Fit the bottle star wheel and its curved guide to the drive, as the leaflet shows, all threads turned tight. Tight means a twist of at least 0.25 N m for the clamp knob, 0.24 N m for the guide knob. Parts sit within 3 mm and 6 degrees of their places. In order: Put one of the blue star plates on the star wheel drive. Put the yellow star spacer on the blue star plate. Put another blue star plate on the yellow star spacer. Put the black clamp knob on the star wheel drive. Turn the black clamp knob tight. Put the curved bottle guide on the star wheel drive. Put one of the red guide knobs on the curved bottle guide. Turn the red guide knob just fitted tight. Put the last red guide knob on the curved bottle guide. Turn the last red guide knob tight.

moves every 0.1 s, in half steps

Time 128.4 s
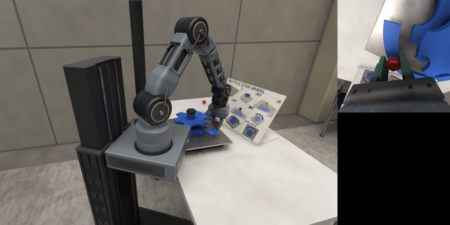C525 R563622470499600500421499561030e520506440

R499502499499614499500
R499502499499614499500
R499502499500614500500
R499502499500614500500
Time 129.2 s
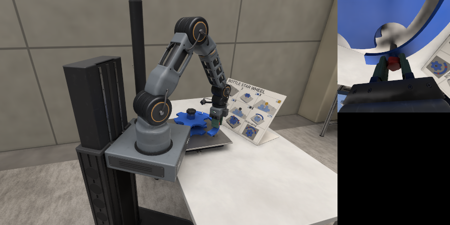C525 R563622470499600500561501579030e520506440

R499502499500614500500
R500502500500614500500
R500502500500614500500
R500502500500614500500
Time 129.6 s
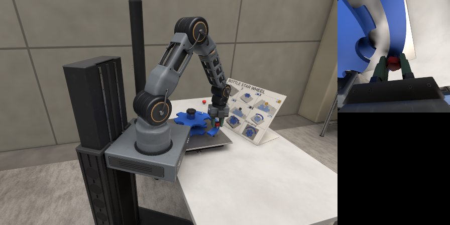C525 R563622470500600500600500506030e520506440

R500502500500612500500
R500502500500602500500
R500502500500586500510
R500502500500552500509
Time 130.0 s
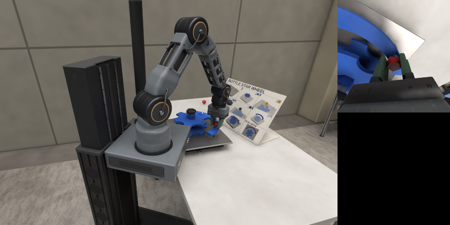C525 R563623470499600499574500433030e520506440

R500502500500522500500
hold
hold
R500498500500500500500
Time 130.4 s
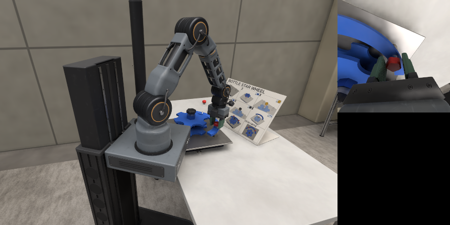C525 R563623470499600499571500430039e520506440

hold
hold
hold
R500500500500466500500
R500500500500432500500
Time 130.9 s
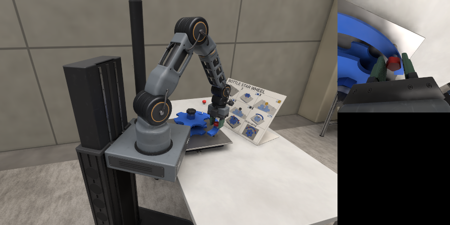C525 R563623470499600499577500436039e520506440

R500500500500406500500
R500500500500394500500
R500500500500388500500
R500500500500386500500
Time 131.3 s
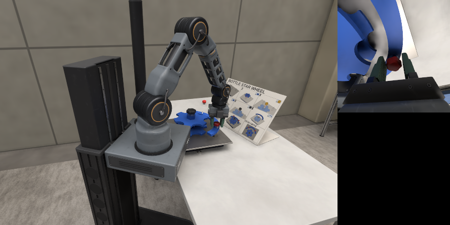C525 R563623470500600499600500506039e520506440

R500500500500386500500
R500500500499386501500
R501500499499384501500
R500500500500384500500
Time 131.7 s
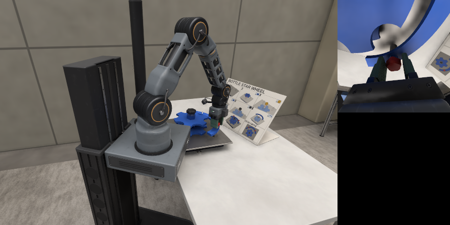C525 R563623470499600499562501579039e520506440

R499500499501386501500
R499500499500386500500
R501500499500386500500
R500500500500386500500
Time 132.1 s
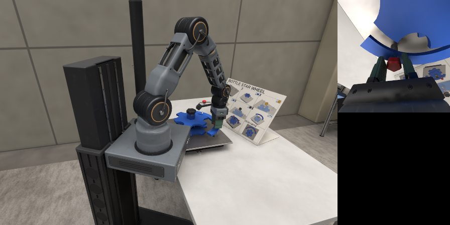C525 R563623470499600499482501598039e520506440

R500500500500386500500
R500500500500386500500
R500500500500386500500
R500500500500386500500
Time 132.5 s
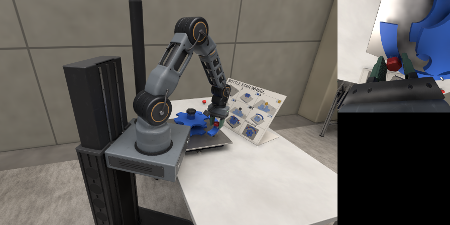C525 R563623470499600500415500552039e520506440

R500500500500386500500
R500500500500386500500
R500500500500386500500
R500500500500386500500
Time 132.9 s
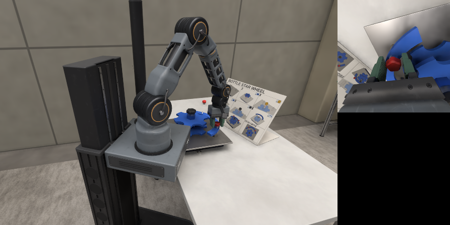C525 R563623470499600500404499471039e520506440

R500500500500386500500
R500500500500386500500
R500500500500384500500
R500500500500388500500
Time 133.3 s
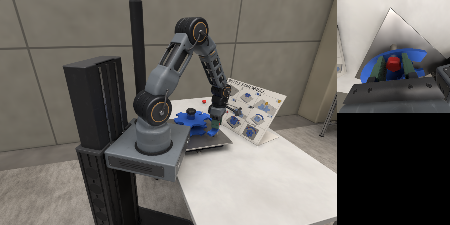C525 R563623470499600500459499409039e520506440

R500500500500400500500
R500500500500418500484
R499500499500452500500
R499498499500482500500
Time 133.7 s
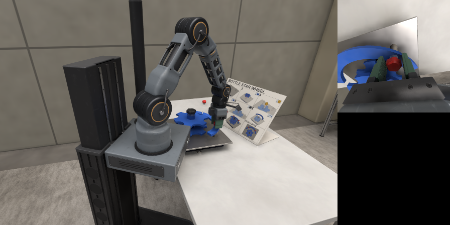C525 R563623470499600499516499401039e520506440

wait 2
R501500499
hold
R501500499500502500490
hold
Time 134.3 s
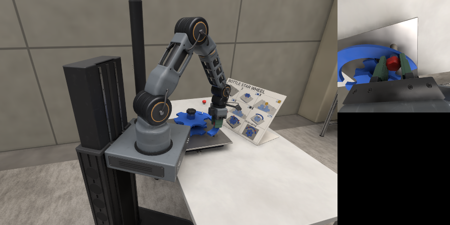C525 R562623470499600499517499401030e520506440

hold
R501500499500534500500
R501500499500572500500
R501500499500596500500
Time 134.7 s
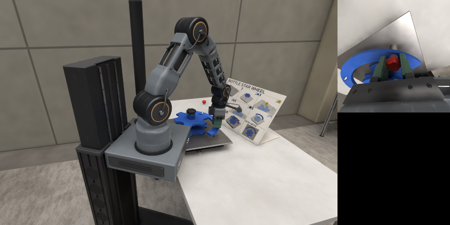C525 R562623470499600499492499400030e520506440

R501500499500608500500
R501500499500612500500
R501500499499614499500
R501500499499616499500
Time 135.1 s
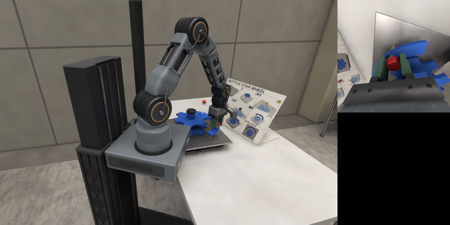C525 R563623470499600499417499445030e520506440

R501500499500616500500
R500500497500614500500
R500500497500614500500
R500500497500614500500
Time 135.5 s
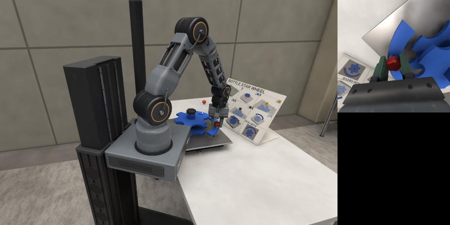C525 R563623470499600500403499525030e520506440

R500500497500614500500
R500500497500614500500
R500500497500614500500
R499500499500614500500
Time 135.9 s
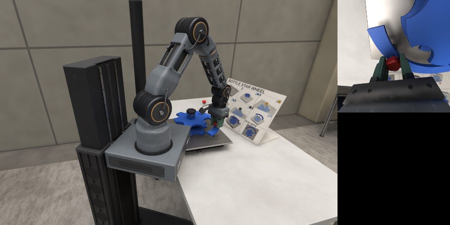C525 R563623470499600500454500589030e520506440

R499500499500614500500
R499500499500614500500
R499500499500614500500
R499500499500614500500
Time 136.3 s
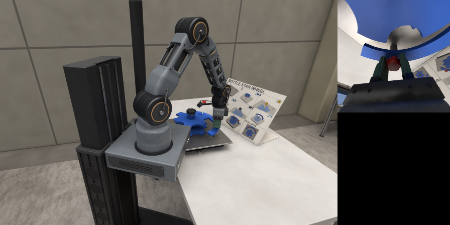C525 R563623470499600500536501593030e520506440

R499500499500612500500
R499500499500612500500
R499500499500614500500
R500500500500614500500
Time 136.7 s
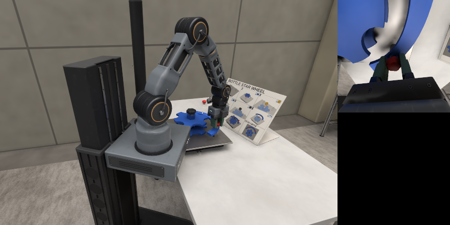C525 R563623470500600500593501536030e520506440

R500500500500614500500
R500500500500612500500
R500500500500612500500
R500500500500602500500
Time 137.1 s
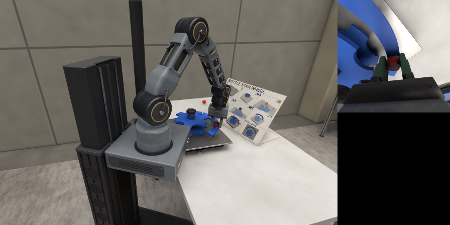C525 R563623470499600499590500456030e520506440

R500500500500586500510
R500500500500554500509
R500500500500522500500
hold
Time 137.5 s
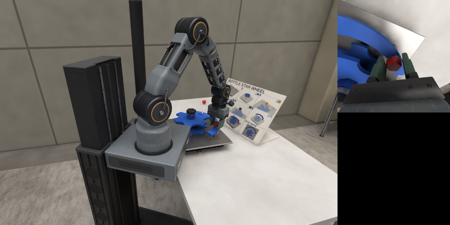C525 R563623470499600499571500429040e520506440

hold
R500500500500500500500
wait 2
R500500500500468500500
R500500500500434500500
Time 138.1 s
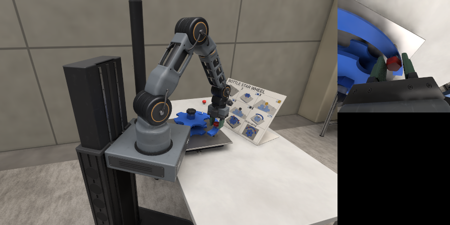C525 R563623470499600499577500436039e520506440

R500500500500410500500
R500500500500398500500
R500500500500392500500
R500500500500390500500
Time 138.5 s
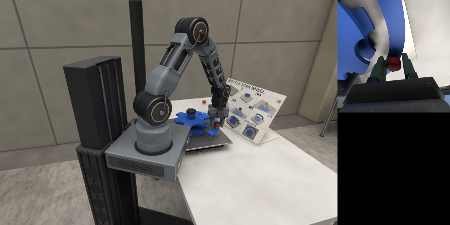C525 R563623470500600499599500513039e520506440

R500500500500390500500
R501500499500390500500
R501500499499390501500
R500500500499390501500
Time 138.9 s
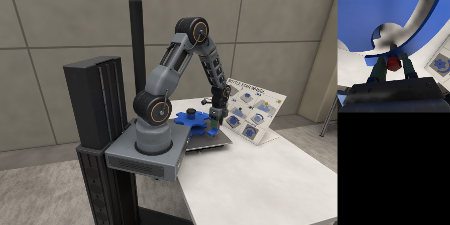C525 R563623470499600499559501581039e520506440

R500500500500390500500
R499500499500392500500
R499498499500390500500
R500500500500390500500
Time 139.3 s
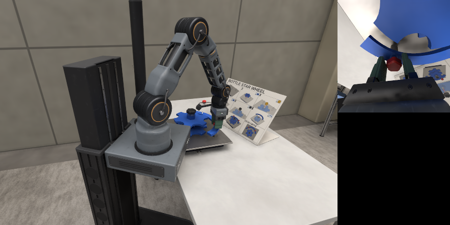C525 R563623470500600499482501598039e520506440

R500500500500390500500
R500500500499390501500
R500500500499390501500
R500500500500394500500
